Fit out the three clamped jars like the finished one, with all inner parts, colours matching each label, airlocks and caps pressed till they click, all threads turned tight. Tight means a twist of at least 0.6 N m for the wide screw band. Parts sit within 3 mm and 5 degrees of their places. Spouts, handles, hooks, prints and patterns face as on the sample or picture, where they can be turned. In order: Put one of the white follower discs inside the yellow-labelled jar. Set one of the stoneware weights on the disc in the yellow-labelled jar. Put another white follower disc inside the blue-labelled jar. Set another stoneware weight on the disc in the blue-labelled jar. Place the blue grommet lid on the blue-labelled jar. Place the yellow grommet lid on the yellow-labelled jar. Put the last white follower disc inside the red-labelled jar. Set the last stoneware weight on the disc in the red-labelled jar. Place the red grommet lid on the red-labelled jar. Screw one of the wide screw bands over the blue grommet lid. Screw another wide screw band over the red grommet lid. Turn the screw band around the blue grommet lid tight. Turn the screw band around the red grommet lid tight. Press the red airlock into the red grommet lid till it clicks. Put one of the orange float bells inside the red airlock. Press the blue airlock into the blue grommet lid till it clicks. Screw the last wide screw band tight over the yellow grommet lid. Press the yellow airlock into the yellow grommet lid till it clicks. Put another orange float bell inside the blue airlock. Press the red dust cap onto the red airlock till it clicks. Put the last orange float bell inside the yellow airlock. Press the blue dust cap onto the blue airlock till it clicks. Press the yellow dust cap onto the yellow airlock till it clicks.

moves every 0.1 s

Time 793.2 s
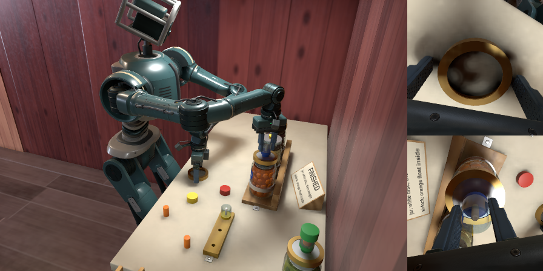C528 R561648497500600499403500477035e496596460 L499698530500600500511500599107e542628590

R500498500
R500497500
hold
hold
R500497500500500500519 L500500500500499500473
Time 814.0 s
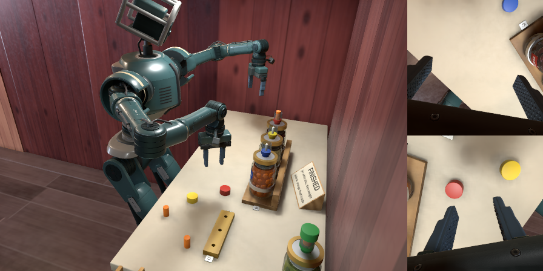C528 R511663492500600500403500477048e464604433 L569632617499600500533500406110e522598672

R456524474e449503485
R456524473
R456525473
R455525473
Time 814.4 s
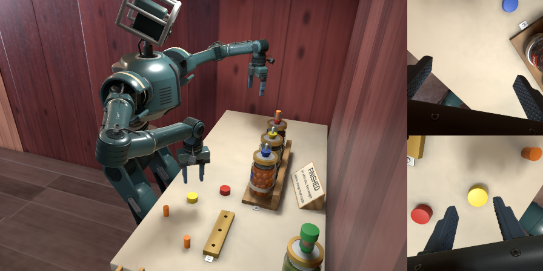C528 R492674480500600501403500477048e440606427 L569632617499600500533500406110e522598672

R456524474
R459523476499500500500
R464521479
R473516484
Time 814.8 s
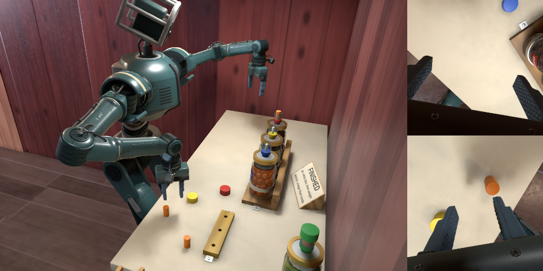C528 R475684470500600500403500477048e416605429 L569632617500600500533500406110e522598672

R483511489
R492507494 L500500500
hold
R500500500
